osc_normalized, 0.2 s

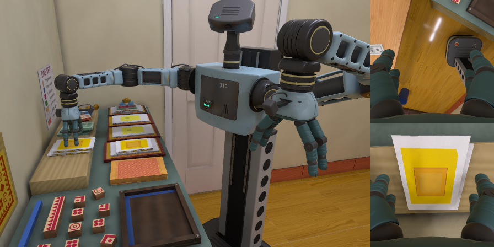R 553 -377 47, 0 0 -100, 43 90 1, 112, tips 19 -73 128, 19 72 128, -19 73 127, -19 -73 127. L 367 435 235, 0 0 -100, 0 -100 0, 112, tips 19 66 131, 19 -66 131, -19 -66 131, -19 66 131. Base. Camera 829 676 472, -60 -73 -34, -78 63 1

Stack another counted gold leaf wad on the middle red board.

[0.002, -0.002, -0.026, 0.002, 0.002, -0.009, -1.00, 0.000, 0.000, 0.000, 0.000, 0.000, 0.000, 0.000, 0.000, 0.000, 0.000, 0.000, 0.000, 0.000, 0.000, 0.000, 0.000, 0.000, 0.000, -1.00, 0.000, 0.000, 0.000, 0.000, 0.000, 0.000, 0.000, 0.000, 0.000, 0.000, 0.000, 0.000, 0.000, 0.000, 0.000]
